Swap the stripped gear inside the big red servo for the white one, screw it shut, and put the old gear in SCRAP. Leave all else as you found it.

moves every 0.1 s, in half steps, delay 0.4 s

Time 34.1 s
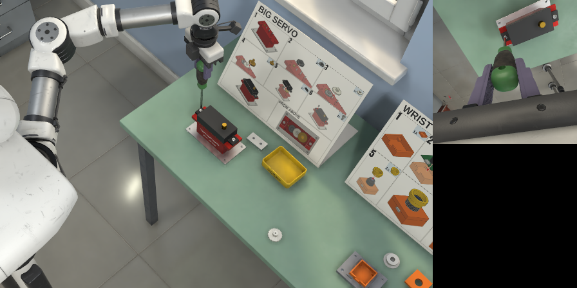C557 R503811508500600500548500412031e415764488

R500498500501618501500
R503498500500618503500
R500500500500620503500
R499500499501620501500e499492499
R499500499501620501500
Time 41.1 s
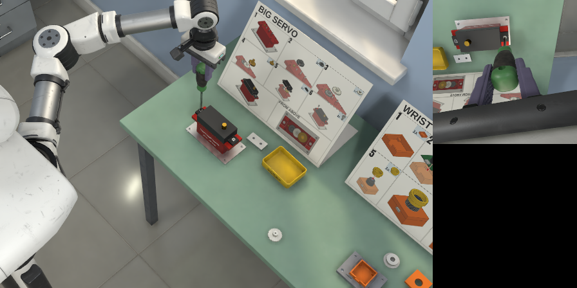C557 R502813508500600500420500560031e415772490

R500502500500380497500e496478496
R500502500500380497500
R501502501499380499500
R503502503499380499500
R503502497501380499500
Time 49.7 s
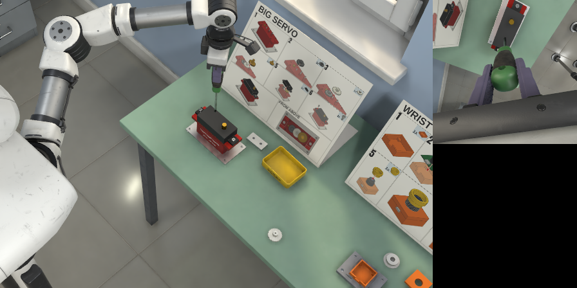C557 R513801497500600500475500403031e424760487

R522500477501604501500e521492494
R522498477501606501500e523498495
R519498479500606500500e523506498
R522498479499604501500
R520500478501602501500e521496494
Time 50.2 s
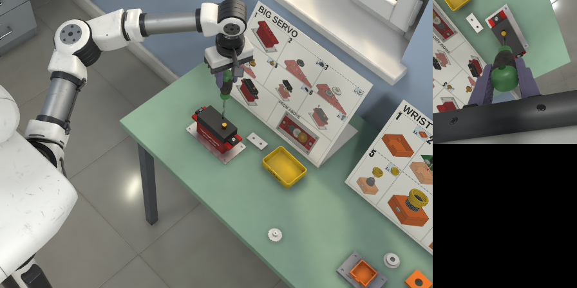C557 R518801491500600500406500466031e430763487

R520502481501596501500e519484491
R516512482501576501500
R509524489500554500500
R506538495500530500500
R501542499
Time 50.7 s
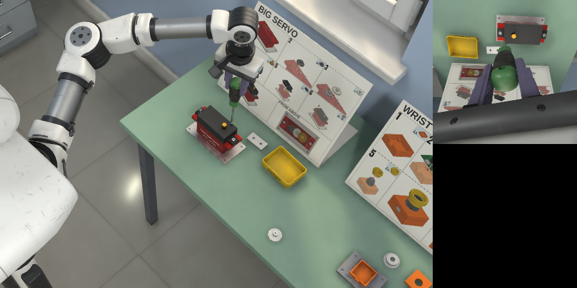C557 R524801485500600500419500558031e436763485

R501528499500502500500
R500510500
hold
hold
R500508500
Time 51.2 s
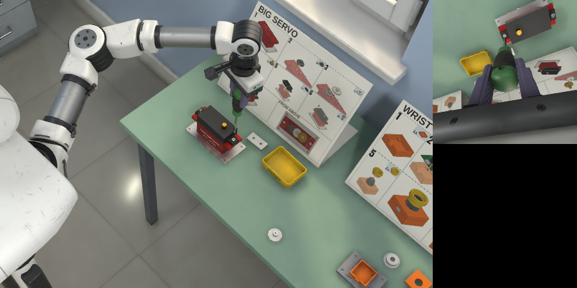C557 R526809483500600500443500582031e438766485

R499518499
R499522499
R497520500
R500512500
R500504500
hold
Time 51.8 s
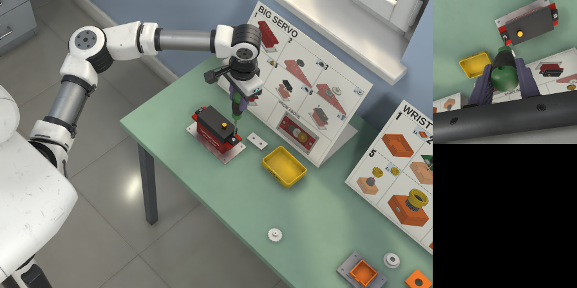C557 R526812483500600500443500582031e437767486

hold
R499504499500454500500
R497504500499408499500
R499502499499390499500
R501502501497388500500
R503502500499388501500
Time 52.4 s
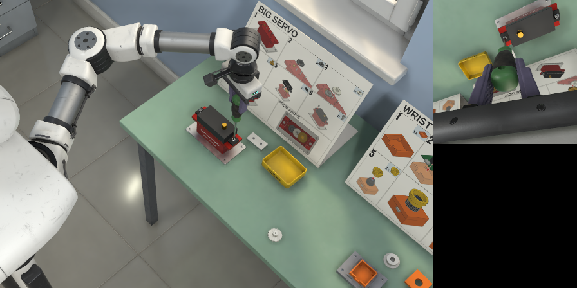C557 R526814483500600500443500582031e437769486

R500502503497386500500
R499502499499386499500
R499502499499388499500
R500502497500388500500
R501502501497388500500
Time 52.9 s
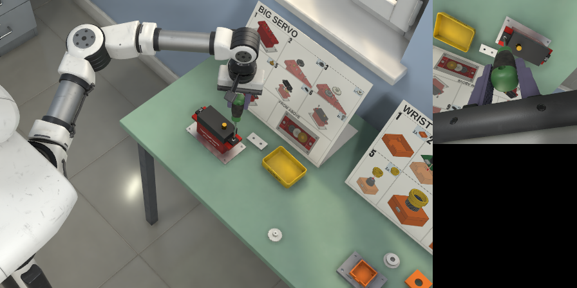C557 R526814483500600500400500501031e436765486

R501502501497388500500
R500502503497388500500
R501502499500388500500
R501502499500388500500e502490496
R501502499500388500500e500502500
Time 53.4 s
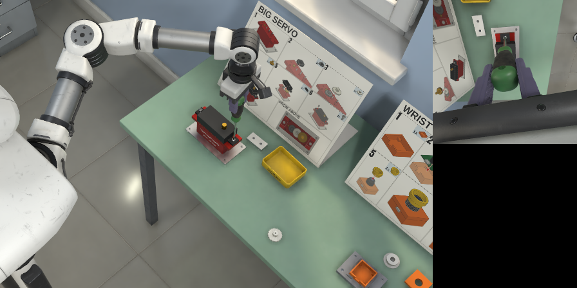C557 R526814483501600500449501414031e435760484

R499500501499394499500
R499490501499434499500
R503480503499482501500
R499480501500542500500
R500492500500588500500
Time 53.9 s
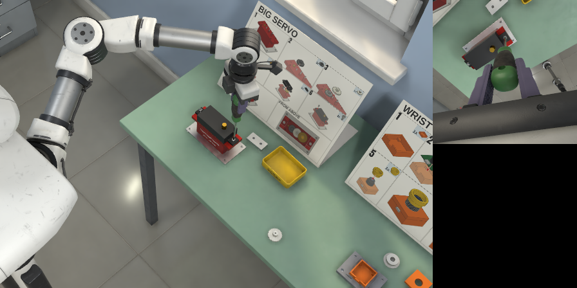C557 R526814483500600501548501412031e436757483

R500498500501608501500
R502500496501610501500
R500500497501610501500
R497500500500610500500
R501500501499610501500e500512503
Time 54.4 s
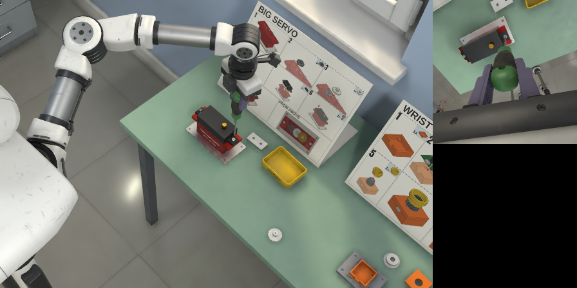C557 R526811484500600500545500411031e436757483

R501500501500610503500
R500498497501612501500
R497500500500612500500
R499500499501610501500
R499500499501610501500
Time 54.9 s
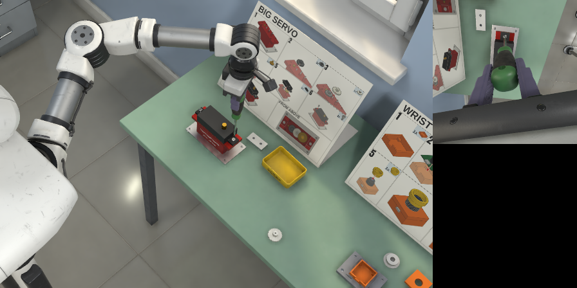C557 R526811483500600500448500415031e436762485

R500498497501612501500
R497500500501612501500
R497500503500612500500
R497502503500604500500
R500510500501564501500
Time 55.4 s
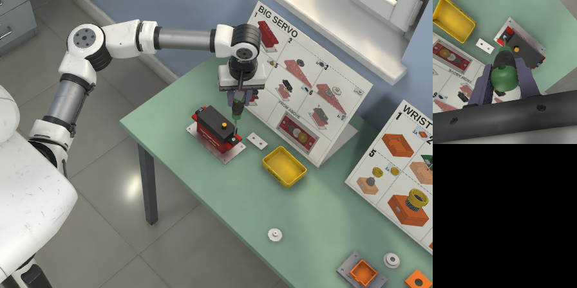C557 R526811483500600500400500501031e437766486

R501520499501524501500
R501516499
hold
hold
R500500500500450500500
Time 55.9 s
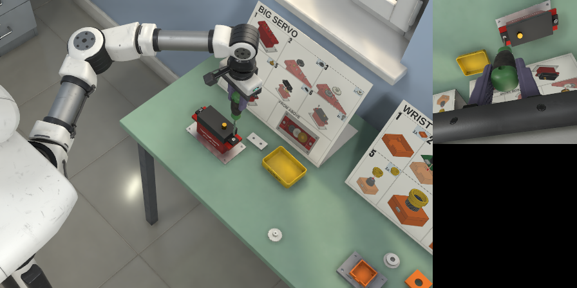C557 R525812483500600500438500579031e437769487

R500502500499402499500
R500502500499382499500
R500502500499380499500
R504502502499380501500
R504502502499380501500
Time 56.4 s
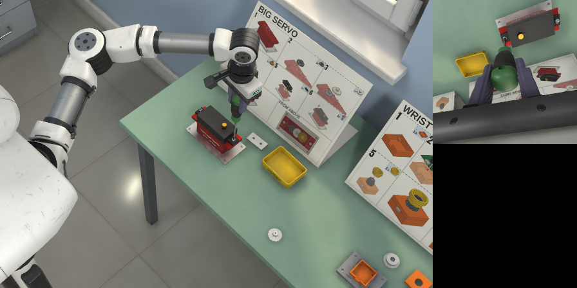C557 R526814483500600500430500571031e437770487

R501502499500380500500
R500502497501380499500
R499502501499380499500
R499502501499378499500
R499502501499378499500
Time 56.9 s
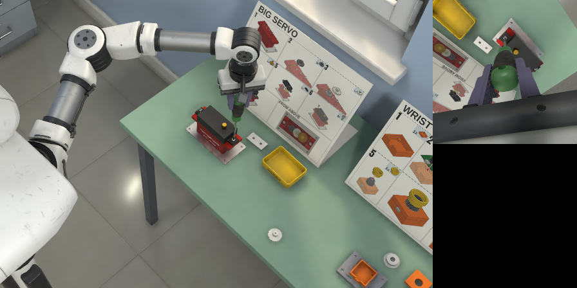C557 R526814483500600500405500469031e437766486

R503502503499380501500
R501502501499380501500
R500502500500380500500
R496502501499380499500e496492498
R497502503499380499500e496502501
